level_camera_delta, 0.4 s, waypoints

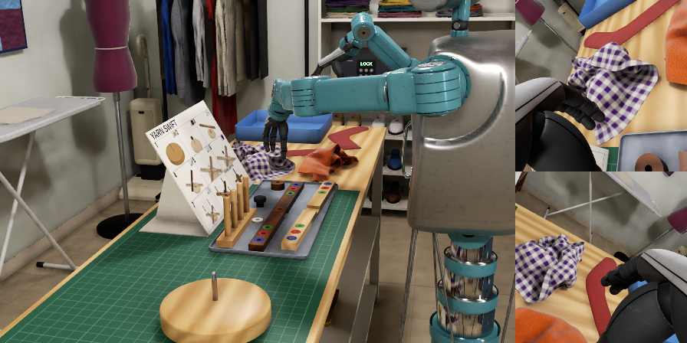R 216 348 1944, 0 100 0, -77 0 63, 96, tips 15 -12 123, 21 106 124, 4 106 125. L 44 502 1801, 0 100 0, 36 0 -93, 80, tips 15 2 124, 21 -93 125, 4 -94 125. Base. Camera 624, -1 30 95, 100 3 0

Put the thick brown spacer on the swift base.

R500500500 L501573500500485500492t500493501i500502500m500502500 B500500500
